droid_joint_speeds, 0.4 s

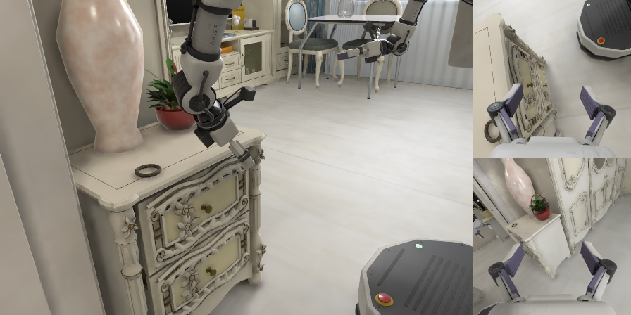R joints 109 42 94 87 -70 27, 597 -344 443, 65 75 -14, 70 -66 -28, 96. L joints 118 50 93 14 -39 16, 473 418 342, 7 -59 -80, -93 25 -27, 96. Torso joints 573. Camera -53 1012 687, 60 -68 -41, -76 -65 -3

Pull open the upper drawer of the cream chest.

[0.00, 0.00, 0.00, 0.00, 0.00, 0.00, 0.00, -0.34, -0.10, -0.12, 0.92, -0.04, -0.19, 0.00, 0.000]
